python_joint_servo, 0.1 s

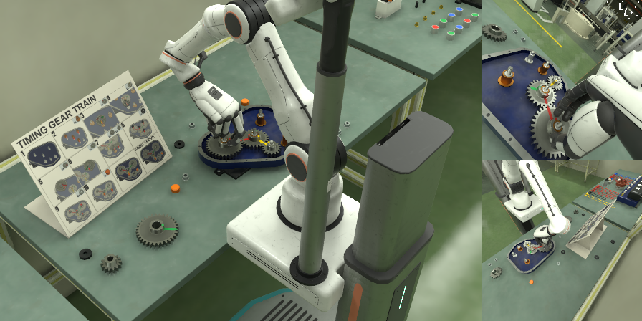R joints 8 37 98 -43 98 134, 489 -126 70, -2 1 -100, -97 -25 2, 33, tips 21 39 176, 34 93 179, 8 95 179, -14 60 80, -31 59 72. Torso joints 540. Base. Camera -569 937 1322, 51 -54 -67, -73 -68 0
arm.servo_j([0.132, 0.639, 1.712, -0.749, 1.712, 2.338])
arm.gripper.move(0.033)
arm.move_thumb(0.021, 0.039, 0.176)
arm.move_index(0.034, 0.093, 0.179)
arm.move_middle(0.008, 0.095, 0.179)
arm.move_ring(-0.014, 0.060, 0.080)
arm.move_little(-0.031, 0.059, 0.072)
torso.move(0.540)
base.move(0.000, 0.000, 0.000)

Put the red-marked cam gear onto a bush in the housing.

arm.servo_j([0.064, 0.553, 1.777, -0.782, 1.725, 2.305])
arm.gripper.move(0.046)
arm.move_thumb(0.021, 0.032, 0.176)
arm.move_index(0.033, 0.102, 0.178)
arm.move_middle(0.008, 0.103, 0.178)
arm.move_ring(-0.014, 0.059, 0.083)
arm.move_little(-0.031, 0.058, 0.074)
